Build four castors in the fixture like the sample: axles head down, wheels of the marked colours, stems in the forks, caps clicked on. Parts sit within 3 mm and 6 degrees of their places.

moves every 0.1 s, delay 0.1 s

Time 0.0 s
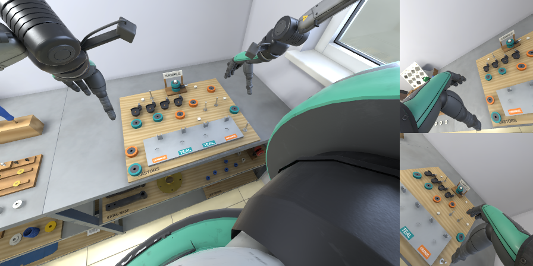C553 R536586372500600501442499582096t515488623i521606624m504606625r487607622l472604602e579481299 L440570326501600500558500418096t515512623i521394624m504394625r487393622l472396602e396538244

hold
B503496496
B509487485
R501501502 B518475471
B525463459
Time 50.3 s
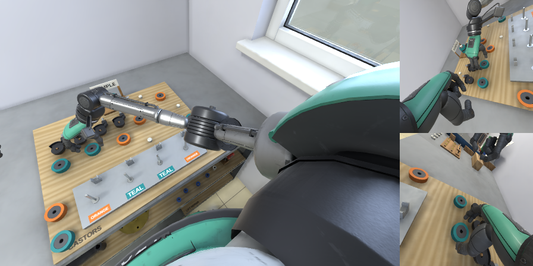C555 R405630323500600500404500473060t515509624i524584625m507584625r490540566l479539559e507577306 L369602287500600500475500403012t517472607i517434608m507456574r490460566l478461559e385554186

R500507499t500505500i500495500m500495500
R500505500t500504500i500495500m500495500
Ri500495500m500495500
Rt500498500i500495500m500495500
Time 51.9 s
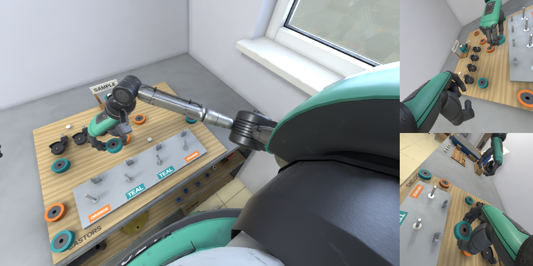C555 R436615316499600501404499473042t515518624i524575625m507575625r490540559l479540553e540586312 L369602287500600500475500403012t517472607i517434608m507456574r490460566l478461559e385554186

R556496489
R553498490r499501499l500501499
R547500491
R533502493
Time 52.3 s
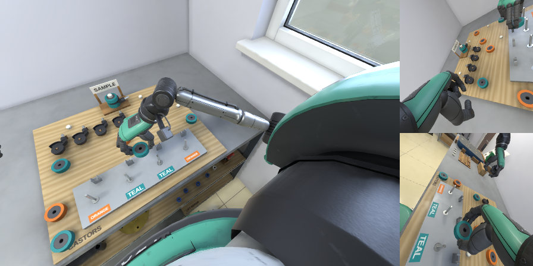C555 R459613312499600501404499473042t515518624i524575625m507575625r490541557l479540552e563584311 L369602287500600500475500403012t517472607i517434608m507456574r490460566l478461559e385554186

R519503496r500501499l500501499
R508503498
R502503500
hold
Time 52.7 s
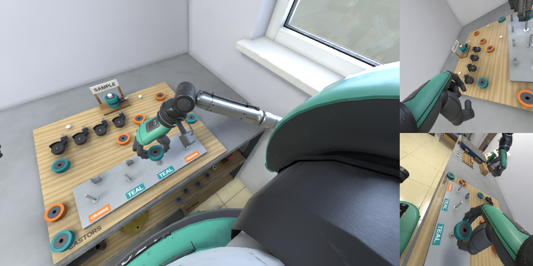C555 R469614310500600500404500473042t515518624i524575625m507575625r490542556l478542551e573581309 L369602287500600500475500403012t517472607i517434608m507456574r490460566l478461559e385554186

hold
hold
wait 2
R501501500
R501502500
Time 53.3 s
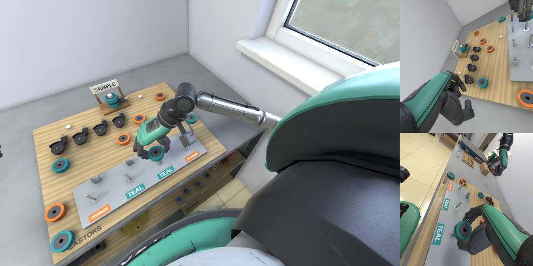C555 R469615310500600500404500473042t515518624i524575625m507575625r490542556l478542551e573581309 L369602287500600500475500403012t517472607i517434608m507456574r490460566l478461559e385554186

R501504500
R500507500
R500512500
R500516500
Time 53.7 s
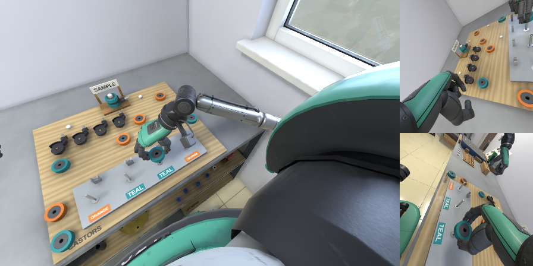C555 R469617310500600500404500473042t515518624i524575625m507575625r490542556l478542551e574582308 L369602287500600500475500403012t517472607i517434608m507456574r490460566l478461559e385554186

R500519500
R500521500
R500519500
R500515500
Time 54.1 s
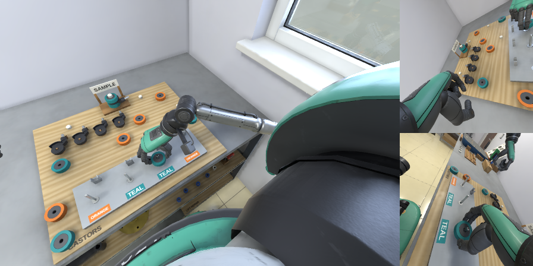C555 R470626310500600500404500472042t515518624i524575625m507575625r490542556l478542551e574583306 L369602287500600500475500403012t517472607i517434608m507456574r490460566l478461559e385554186

R500510500
R500506500
R500503500
hold
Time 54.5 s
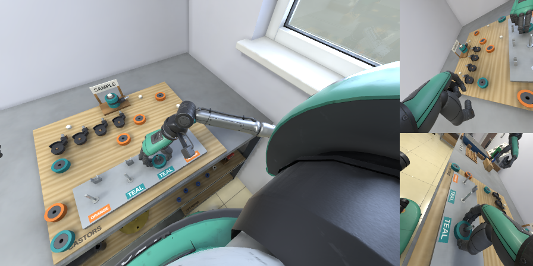C555 R469630310500600500404500472042t515518624i524575625m507575625r490542556l478542551e574584305 L369602287500600500475500403012t517472607i517434608m507456574r490460566l478461559e385554186

hold
R501500500t501509499i500495499m500496499
R501499500t501500500i500499500m500499500
R500496500t500499500i500501500m500501500
R499492501t500499500i500502500m500502500
R495486508500502500500t500499500i500503500m500503500
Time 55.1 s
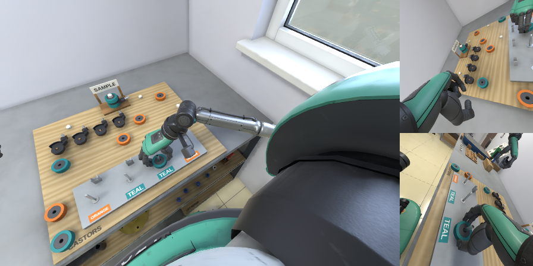C555 R469629310500600500404500472046t515516624i524576626m507576625r490542556l478542551e574584305 L369602287500600500475500403012t517472607i517434608m507456574r490460566l478461559e385554186

R490482517500505500500t500498500i500503500m500503500
R483482529500509500500t500493500i500507500m500507500r500500503l500499503
R478485538500512500500t500494500r500499503
R475489543500513500500r500498507l501498506
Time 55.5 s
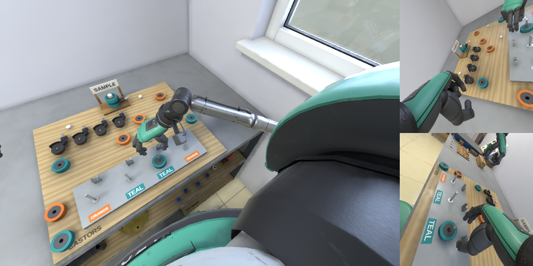C555 R464622319500600500402500482055t515512624i524582626m507581625r490542557l478541552e570584308 L369602287500600500475500403012t517472607i517434608m507456574r490460566l478461559e385554186

R475494544500513500500l500499504
R475497544500513500500r500500504l500500503
R474500544501513500500r500501503l500500502
R474504543501513501500r500500502
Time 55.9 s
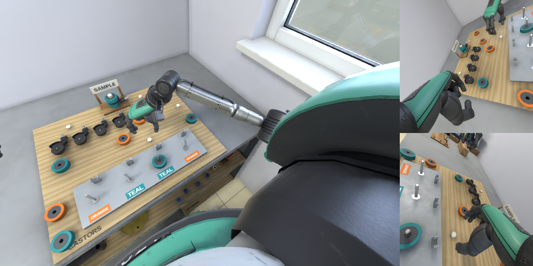C555 R453620338500600499400500501060t515509624i524584625m507584625r490540563l478540557e557584312 L369602287500600500475500403012t517472607i517434608m507456574r490460566l478461559e385554186

R475508543501513501500r500500502
R477512540501512500500l500500501
R480515535501511500500r500500501
R486516524501508501500
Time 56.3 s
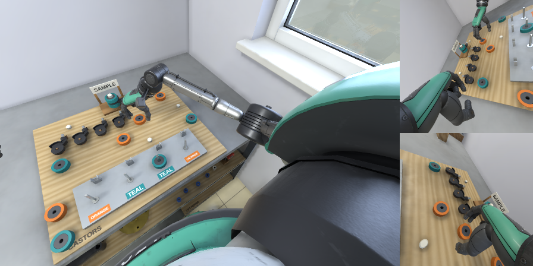C555 R443624355501600499402501519060t515509624i524584625m507584625r490540565l478540558e543583315 L369602287500600500475500403012t517472607i517434608m507456574r490460566l478461559e385554186

R493515513502504501500l501499501
R498511505
R499506501
R500503500
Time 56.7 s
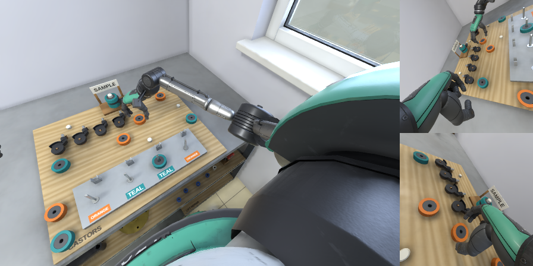C555 R440629361500600500403500524060t515509624i524584625m507584625r490540566l479539559e537583315 L369602287500600500475500403012t517472607i517434608m507456574r490460566l478461559e385554186

hold
hold
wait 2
R501504500t500505500i500495500m500495500
R501508500
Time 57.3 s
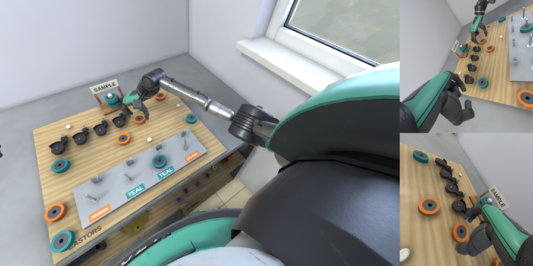C555 R440630361500600501403499524060t515509624i524584625m507584625r490540566l479539560e537583315 L369602287500600500475500403012t517472607i517434608m507456574r490460566l478461559e385554186

R500509500t500505500i500495500m500495500
R500507500t500504500i500495500m500495500
R500505500t500504500i500495500m500495500
Rt500504500i500495500m500495500
